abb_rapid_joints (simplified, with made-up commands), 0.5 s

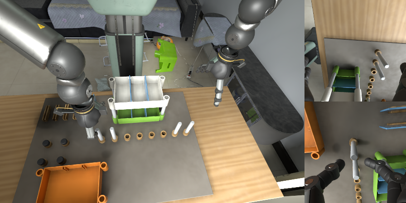R joints 106 21 -127 99 -57 11 -13, 512 -123 916, -4 0 -100, -100 0 4, 35, tips 0 -28 145, 23 102 129, 0 24 146, -23 97 134. L joints 117 68 -124 128 -77 2 -33, 398 340 985, 0 0 -100, 100 0 0, 126, tips 0 89 136, 23 -88 138, 0 -88 138, -23 -88 138. Torso joints 787. Base. Camera 778 10 1458, -55 14 -82, 12 99 9
T_ROB_R: MoveAbsJ [105.6,20.7,-127.2,99.5,-57.4,11.4,-13.1], v10, fine, tool0;
T_ROB_R: g_MoveTo 34.6;
T_ROB_R: Set_thumb [0.0,-28.0,144.8];
T_ROB_R: Set_index [23.0,102.1,129.3];
T_ROB_R: Set_middle [0.0,24.2,146.0];
T_ROB_R: Set_ring [-23.0,96.7,134.3];
T_ROB_L: MoveAbsJ [117.2,67.9,-123.9,128.1,-77.3,2.3,-32.7], v10, fine, tool0;
T_ROB_L: g_MoveTo 126.1;
T_ROB_L: Set_thumb [0.0,89.4,136.5];
T_ROB_L: Set_index [23.0,-87.8,138.2];
T_ROB_L: Set_middle [0.0,-87.8,137.8];
T_ROB_L: Set_ring [-23.0,-87.7,138.1];
Set_torso [787.5];
Set_base [0.0,0.0,0.0];

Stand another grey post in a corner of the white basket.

T_ROB_R: MoveAbsJ [99.8,19.0,-128.8,95.2,-54.6,8.2,-14.8], v100, fine, tool0;
T_ROB_R: g_MoveTo 18.5;
T_ROB_R: Set_thumb [0.0,-19.7,144.9];
T_ROB_R: Set_index [23.0,102.3,129.0];
T_ROB_R: Set_middle [0.0,15.5,146.8];
T_ROB_R: Set_ring [-23.0,102.5,129.4];
T_ROB_L: Set_thumb [0.0,89.9,135.8];
T_ROB_L: Set_index [23.0,-87.9,137.7];
T_ROB_L: Set_middle [0.0,-87.7,137.9];
T_ROB_L: Set_ring [-23.0,-88.3,137.6];
